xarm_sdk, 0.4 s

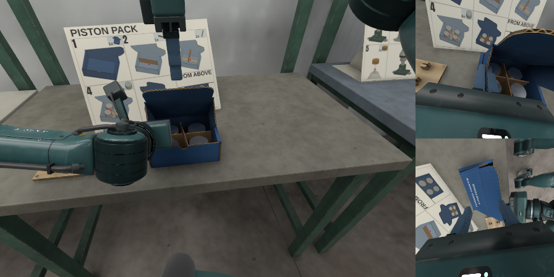R 503 4 1055, 0 0 -100, -100 0 0, 58. L 489 80 924, 90 1 -44, 2 -100 1, 3. Base. Head -7 40. Camera 113 -10 1193, 76 -10 -65, -13 -99 0
right.set_servo_cartesian([502.8, 3.8, 1054.9, -179.8, -0.1, -89.8])
right.set_gripper_position(451)
left.set_servo_cartesian([489.0, 79.6, 924.1, 178.7, -64.2, 2.1])
left.set_gripper_position(20)
base.move(0.0, 0.0, 0.0)
head.move(-7.2, 40.3)

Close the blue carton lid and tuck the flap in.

right.set_servo_cartesian([501.7, 3.5, 1039.7, -179.8, -0.1, -89.5])
left.set_servo_cartesian([488.6, 78.9, 922.6, 179.3, -63.7, 1.2])
left.set_gripper_position(32)
head.move(-7.1, 40.3)
